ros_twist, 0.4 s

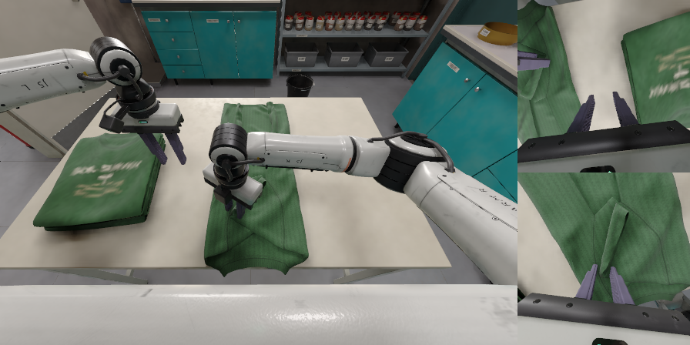R 360 67 830, -1 7 -100, -53 -84 -5, 30. L 478 242 912, 0 0 -100, 1 100 0, 44. Base. Head 0 55. Camera 142 0 1323, 57 0 -82, 0 -100 0

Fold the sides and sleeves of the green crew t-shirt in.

right_twist: {linear: {x: 0.064, y: 0.051, z: -0.006}, angular: {x: -0.01, y: 0.01, z: 0.00}}
right_gripper: {position: 0.030}
left_twist: {linear: {x: 0.000, y: 0.000, z: 0.000}, angular: {x: 0.00, y: 0.00, z: 0.00}}
left_gripper: {position: 0.044}
cmd_vel: {linear: {x: 0.000, y: 0.000}, angular: {z: 0.000}}
head: {pan: 0.00, tilt: 0.00}
